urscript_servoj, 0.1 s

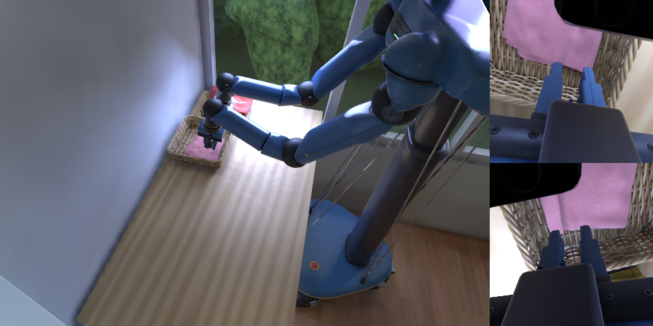R joints -15 31 73 3 -95 -76, 631 -53 91, 15 9 -98, 99 2 15, 22. L joints -15 30 74 6 -93 -74, 628 47 90, 15 -16 -98, -99 -3 -15, 22. Torso joints 676. Base. Camera 279 913 1036, 15 -64 -75, -97 -26 3
servoj([-0.2692, 0.5435, 1.2763, 0.0459, -1.6498, -1.3248]) # right
rq_move(196) # right
servoj([-0.2550, 0.5237, 1.2985, 0.1134, -1.6309, -1.2837]) # left
rq_move(194) # left
set_torso([0.676])
set_base([0.000, 0.000, 0.0000])

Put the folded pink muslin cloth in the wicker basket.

servoj([-0.2695, 0.5463, 1.3113, 0.0403, -1.6641, -1.3254]) # right
servoj([-0.2565, 0.5295, 1.3287, 0.1063, -1.6435, -1.2826]) # left
set_base([0.000, 0.000, -0.0006])
